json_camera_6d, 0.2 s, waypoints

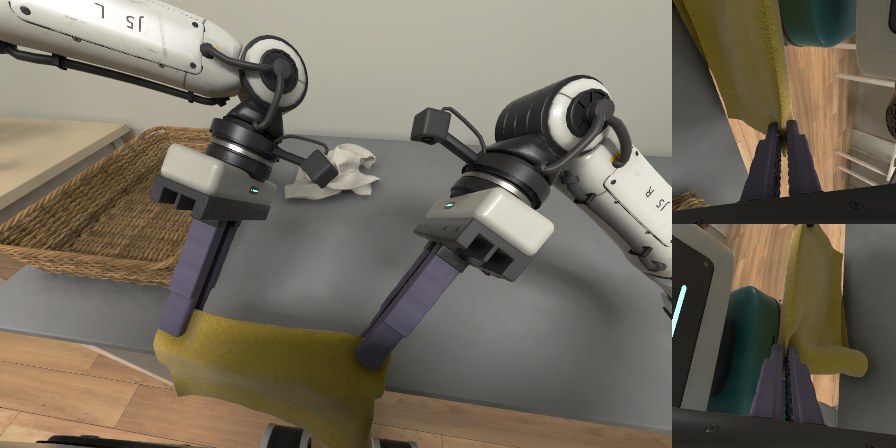R 34 119 232, -59 80 7, 10 -2 100, 4. L -162 97 253, -37 93 5, -9 1 -100, 8. Base. Head 6 46. Camera 1169, 0 -70 -72
{"right": {"position": [0.034, 0.119, 0.232], "rotation": [-0.799, -0.598, 0.066, 0.096, -0.018, 0.995], "gripper": 0.004}, "left": {"position": [-0.162, 0.097, 0.253], "rotation": [0.923, 0.375, -0.081, -0.093, 0.014, -0.996], "gripper": 0.008}, "base": [0.000, 0.000, 0.000], "head": [0.099, 0.799]}

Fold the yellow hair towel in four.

{"right": {"position": [0.032, 0.144, 0.233], "rotation": [-0.798, -0.598, 0.073, 0.092, -0.001, 0.996], "gripper": 0.000}, "left": {"position": [-0.164, 0.123, 0.254], "rotation": [0.923, 0.373, -0.091, -0.093, -0.012, -0.996], "gripper": 0.005}, "base": [0.000, 0.000, 0.000], "head": [0.098, 0.799]}
